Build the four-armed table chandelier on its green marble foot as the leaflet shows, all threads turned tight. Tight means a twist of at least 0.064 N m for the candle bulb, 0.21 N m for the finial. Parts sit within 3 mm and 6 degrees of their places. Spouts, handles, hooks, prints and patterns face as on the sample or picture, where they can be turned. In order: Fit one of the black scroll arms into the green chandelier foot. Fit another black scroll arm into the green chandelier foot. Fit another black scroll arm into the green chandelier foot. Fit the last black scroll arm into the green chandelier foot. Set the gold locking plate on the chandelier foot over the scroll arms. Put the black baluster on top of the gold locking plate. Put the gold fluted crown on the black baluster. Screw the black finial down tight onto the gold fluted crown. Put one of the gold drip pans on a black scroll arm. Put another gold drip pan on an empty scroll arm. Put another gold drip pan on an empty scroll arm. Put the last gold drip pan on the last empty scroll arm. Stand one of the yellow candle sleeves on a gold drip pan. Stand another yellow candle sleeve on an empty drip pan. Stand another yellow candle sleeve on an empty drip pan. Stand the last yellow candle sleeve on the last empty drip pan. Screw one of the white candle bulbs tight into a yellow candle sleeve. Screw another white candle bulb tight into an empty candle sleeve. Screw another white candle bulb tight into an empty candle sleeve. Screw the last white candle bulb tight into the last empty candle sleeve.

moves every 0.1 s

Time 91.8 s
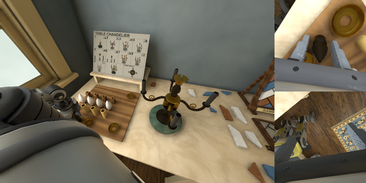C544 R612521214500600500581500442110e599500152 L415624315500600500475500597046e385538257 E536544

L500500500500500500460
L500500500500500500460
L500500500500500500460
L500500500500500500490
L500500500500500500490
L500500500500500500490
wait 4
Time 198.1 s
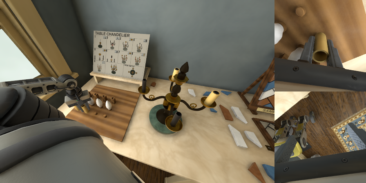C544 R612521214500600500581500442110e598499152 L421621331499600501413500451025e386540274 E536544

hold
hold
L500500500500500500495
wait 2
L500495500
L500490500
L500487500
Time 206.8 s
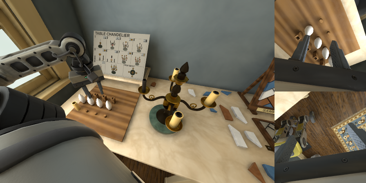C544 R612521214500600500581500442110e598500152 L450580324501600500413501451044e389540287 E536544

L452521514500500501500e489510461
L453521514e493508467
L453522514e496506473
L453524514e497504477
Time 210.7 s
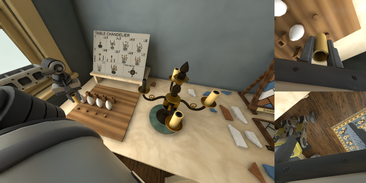C544 R612521214500600500581500442110e598499152 L415601335500600500413500451025e386545268 E536544

L539467498
L540468497
L540468497e505497526
L540469498e506497529
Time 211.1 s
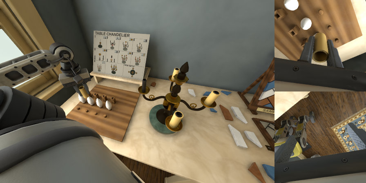C544 R612521214500600500581500442110e598499152 L433587334499600500413500451025e387543278 E536544

L540469498e509491534
L541469497e511489536
L541469497499500499500
L540468498
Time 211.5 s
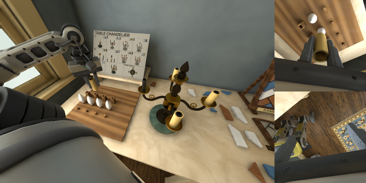C544 R612521214500600500581500442110e598499152 L451572333500600500413500451025e391538293 E536544

L540468498
L540468498
L539467497
L539468497
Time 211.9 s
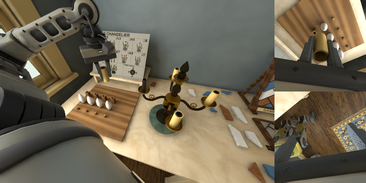C544 R612521214500600500581500442110e598499152 L468558332500600500413500451025e402529310 E536544

L541469498
L542471498e536471526
L544474497
L546480497
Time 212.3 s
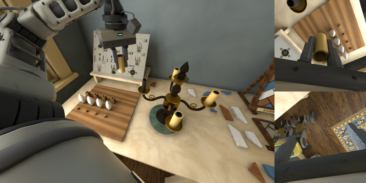C544 R612521214500600500581500442110e598499152 L488545331500600500413499451025e418517323 E536544

L548487497
L547499497
L543509497
L528514498
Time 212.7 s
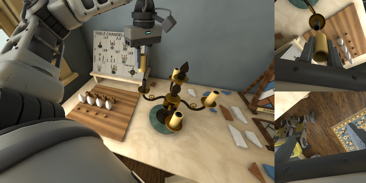C544 R612521214500600500581500442110e598499152 L507546330499600499413499451025e436510330 E536544

L513515500
L503510500
L500503500
hold
hold
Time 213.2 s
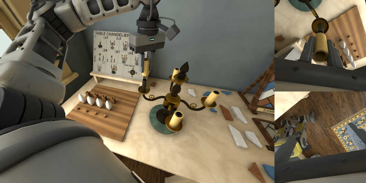C544 R612521214500600500581500442110e598499152 L509549330500600500413500451025e439512331 E536544

L499506501e498499499
L499513501
L500516500501500500500
L500516500
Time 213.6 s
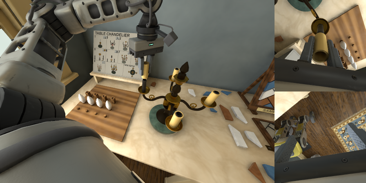C544 R612521214500600500581500442110e598499152 L509554330500600500413500451025e438512331 E536544

L500514500
L500513500
L500518500
L500525500
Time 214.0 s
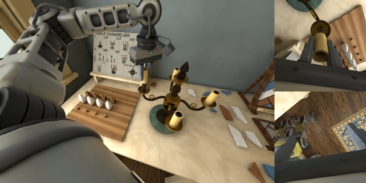C544 R612521214500600500581500442110e598499152 L509559331500600501413500451025e437515332 E536544

L500527500
L500525500
L500518500
L500511500
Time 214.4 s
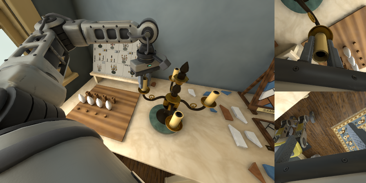C544 R612521214500600500581500442110e598499152 L509571331500600500413500451025e437520332 E536544

L500505499
hold
L500500500
hold
L500500500500500500519
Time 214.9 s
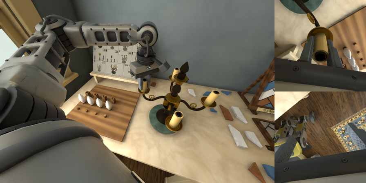C544 R612521214500600500581500442110e598499152 L509573330500600500413500451025e437520332 E536544

hold
hold
hold
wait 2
L500495501500500500507
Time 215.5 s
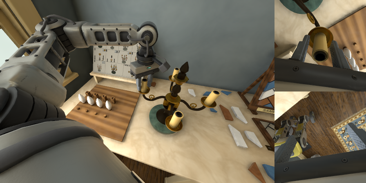C544 R612521214500600500581500442110e598499152 L509573330500600500413500451044e437520332 E536544

L500490500
L500487500e501490498
L500485500e501490498
L500485500
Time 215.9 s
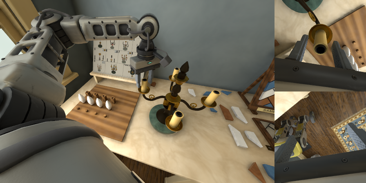C544 R612521214500600500581500442110e598499152 L509567330500600501413500451051e437517332 E536544

L500484500
L498480500
L493477501500497500500
L480482503500487500500
